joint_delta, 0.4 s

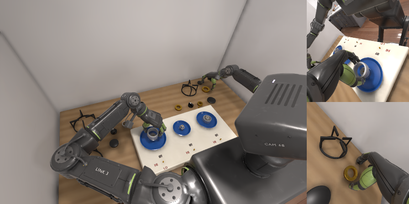R joints 66 51 -65 58 83 -50 -14, 630 -413 47, 0 0 -100, 97 26 0, 76, tips 15 1 124, 24 92 126, 6 92 126, -10 40 66, -21 39 60. L joints 79 52 -79 112 117 -77 -64, 352 133 134, -1 0 -100, 51 86 0, 52, tips 15 -12 124, 24 -79 125, 6 -78 125, -10 -43 56, -22 -41 51. Torso joints 450. Base. Camera -8 299 799, 61 -27 -74, -37 -93 3

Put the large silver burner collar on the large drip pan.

Rt500500500i500500500m500500500r500500500l500500499 L491494497497489512498485t501484498i499508499m500508499r500500500l500500500 B500500500
